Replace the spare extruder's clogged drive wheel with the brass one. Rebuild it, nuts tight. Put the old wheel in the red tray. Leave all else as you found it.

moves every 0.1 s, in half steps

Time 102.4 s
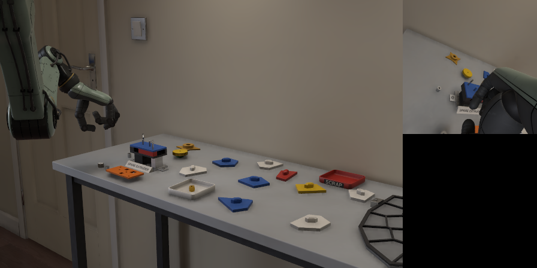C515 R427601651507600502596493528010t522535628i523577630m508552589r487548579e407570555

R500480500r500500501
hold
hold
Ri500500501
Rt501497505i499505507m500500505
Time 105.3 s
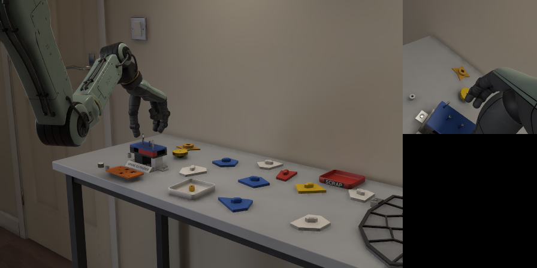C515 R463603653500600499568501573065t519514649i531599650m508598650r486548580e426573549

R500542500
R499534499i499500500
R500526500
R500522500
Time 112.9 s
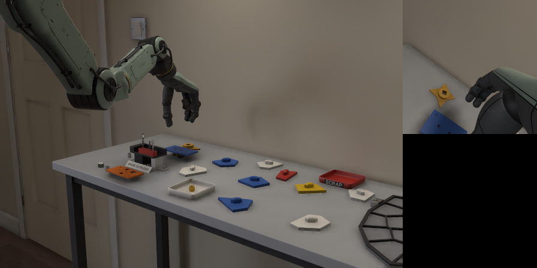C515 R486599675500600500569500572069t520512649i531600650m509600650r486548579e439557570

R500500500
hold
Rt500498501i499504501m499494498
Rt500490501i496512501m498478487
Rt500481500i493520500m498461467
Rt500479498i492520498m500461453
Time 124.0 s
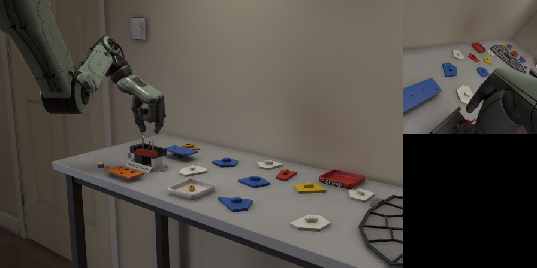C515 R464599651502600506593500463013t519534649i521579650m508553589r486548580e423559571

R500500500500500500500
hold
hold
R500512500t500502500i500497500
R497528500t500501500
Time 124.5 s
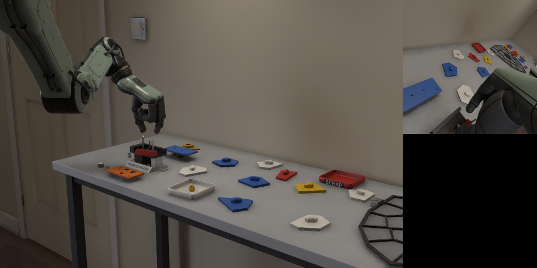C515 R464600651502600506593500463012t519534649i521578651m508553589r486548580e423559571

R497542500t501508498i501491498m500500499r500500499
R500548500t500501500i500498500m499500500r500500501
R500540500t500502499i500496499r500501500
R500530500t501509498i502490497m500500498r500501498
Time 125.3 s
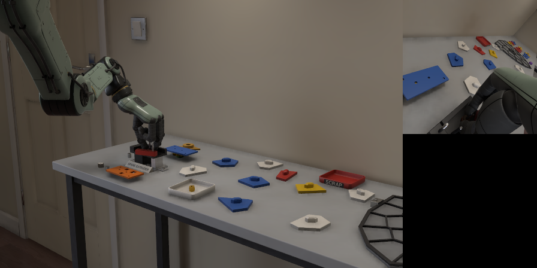C515 R464614651502600506593500463002t520540648i521571649m508553589r487549579e423560570

R500502500t499496501i499507501
Rt499496501i500502500
Rt499500501i500499500
Rt499504500i500495500
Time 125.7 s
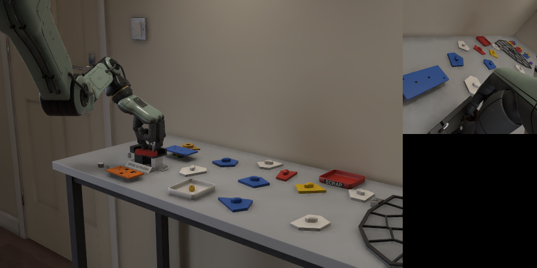C515 R464615651502600506593500463006t520539648i521575650m508553590r487548579e423560570

Ri500496500
Rt499500500i500495500
Ri501495500
Rt499500500i500499500
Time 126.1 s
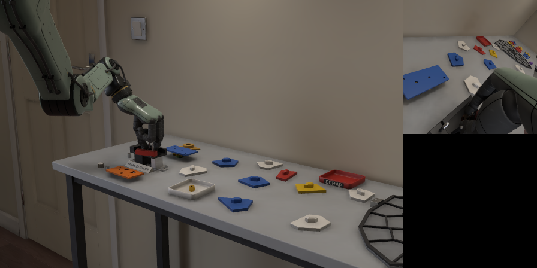C515 R464615651502600506593500463002t520541649i521571651m508553590r487548579e423560570

Rt500505499i501497499m500500498r500500499
Rm500499496r500500497
Rt500506499i501496499r500500496
Rt500505499m500500496
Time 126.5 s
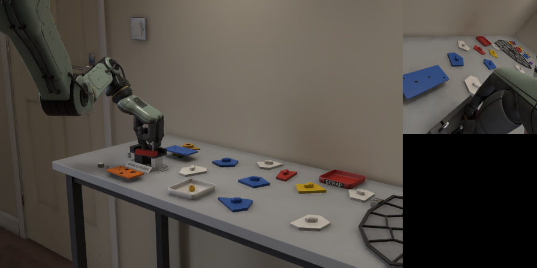C515 R464615651502600506593500463001t520542649i522571650m508552587r487548577e423560570

Ri500496499m500500496r500501497
hold
hold
R501490499
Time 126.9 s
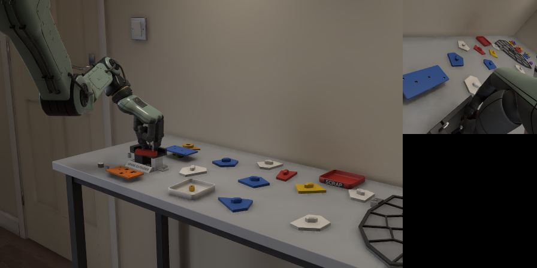C515 R464615651502600506593500463001t520542649i521570650m508552583r487549574e423560570

R501480499
R500474500
R500472500
R500472500
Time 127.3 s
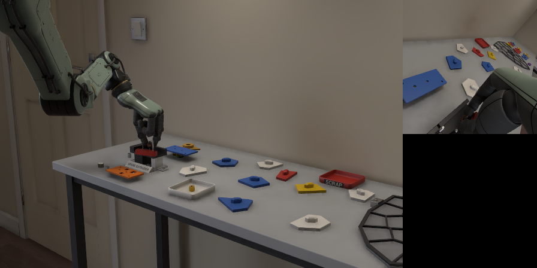C515 R464609651502600506593500463001t520541649i521570650m508552583r487549574e423560570

R501472499
R501468501
R503464500
R510458495500496500500
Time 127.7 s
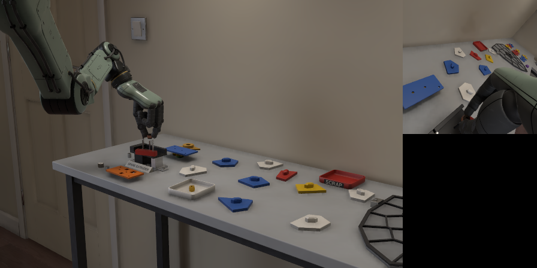C515 R464602651502600506593500463001t520542649i521570650m508552583r487549574e423559571

R519456490500490500500
R532468486500482500500
R541482481500476500500
R544492478499470499500
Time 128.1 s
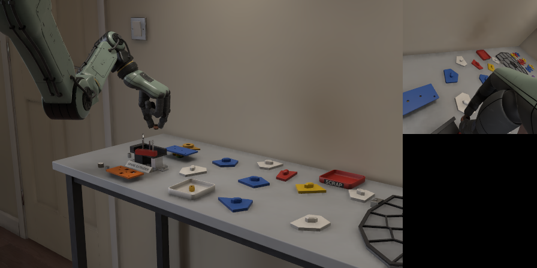C515 R471595648501600506597500475001t520542649i521570650m508552583r487549574e426563566

R546496479500466500500
R553500477500464500500
R562500472501462499500
R568500467501462499500
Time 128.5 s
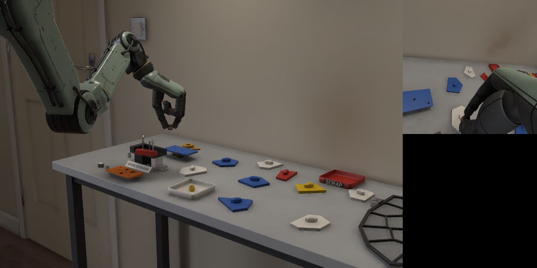C515 R482595642500600506600500503001t520542649i521570650m508552583r487549574e430569556

R568500467500464500500
R568500469500464500500
R568500469501464499500t501505499m500500499r500501499
R568502469501464499500
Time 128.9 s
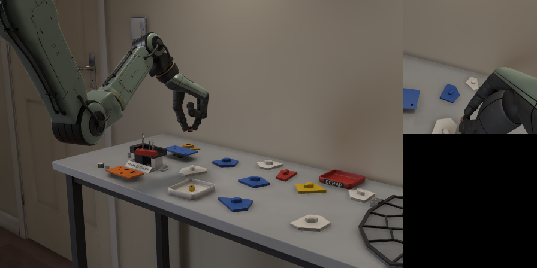C515 R497595635498600505595500531001t520542649i521570650m508552583r487549574e436572547

R568500469500464500500
R568500469500464500500
R568500469501464499500
R565500470501464499500
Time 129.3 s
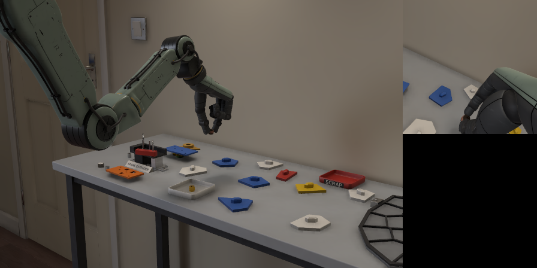C515 R511595629497600505584500554001t520542649i521570650m508552582r487550573e444573542

R562500470500466500500
R550500477500474500500
R533498487500482500500
R515500492
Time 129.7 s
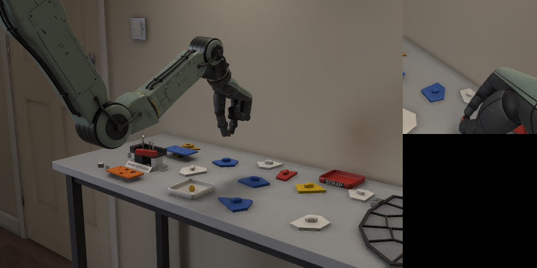C515 R523595622495600504568500573001t520542649i521570650m508552582r487550573e452571540

hold
hold
hold
hold
hold
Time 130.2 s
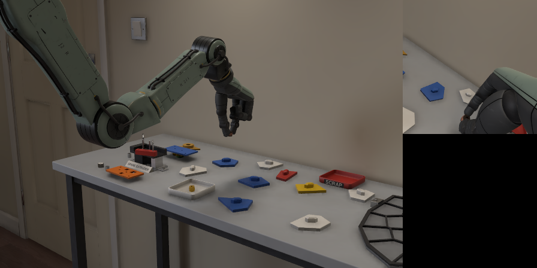C515 R524595622496600504568500573001t520542649i521570650m508552582r487550573e452571539

R500498500e501506501
Re503510503
Re504514504
Re506516505
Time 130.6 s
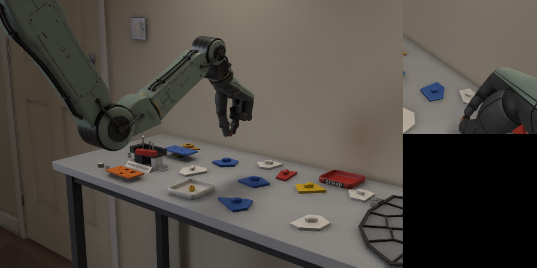C515 R524595622496600504568500573001t520542649i521570650m508552582r487550573e452573540

Re507520507
Re507522507
Re509524508
Re510524509
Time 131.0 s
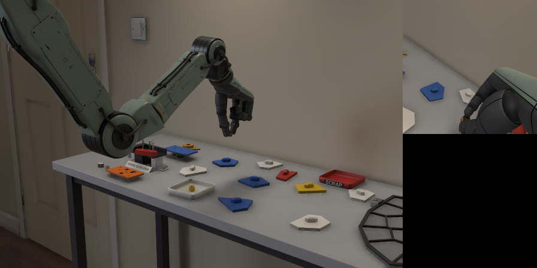C515 R524595622496600504568500573001t520542649i521570650m508552582r487550573e454578542

Re512526511
R500498500e513528512
Re513528512
Re513526512
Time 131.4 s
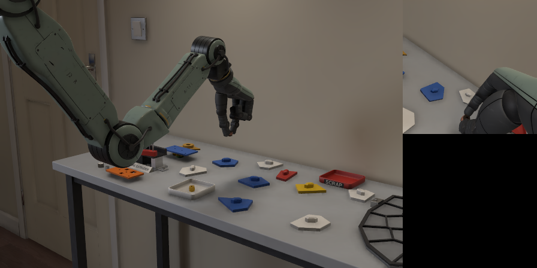C515 R524595622496600504568500573001t520542649i521570650m508552582r487550573e457584544

Re513526512
Re515526513
Re515526513
Re515526513
